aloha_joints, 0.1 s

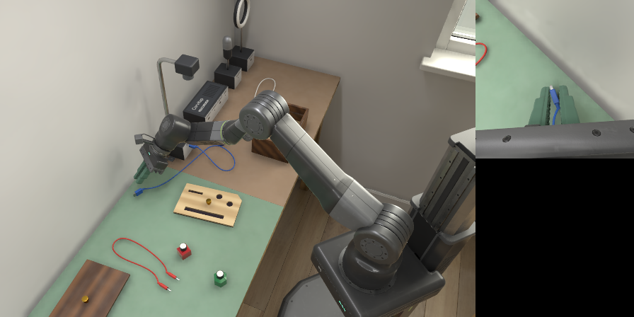R joints 60 69 53 -129 -51 -96, 591 -566 74, 66 6 -75, 8 -100 0, 12. Torso joints 450. Base. Camera 629 373 1133, -26 -62 -74, -92 39 0
[1.044, 1.204, 0.921, -2.246, -0.882, -1.673, 0.11, 0.450, 0.000, 0.000, 0.000]

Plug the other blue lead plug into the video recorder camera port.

[1.044, 1.222, 0.894, -2.251, -0.887, -1.664, 0.11, 0.450, 0.000, 0.000, 0.000]
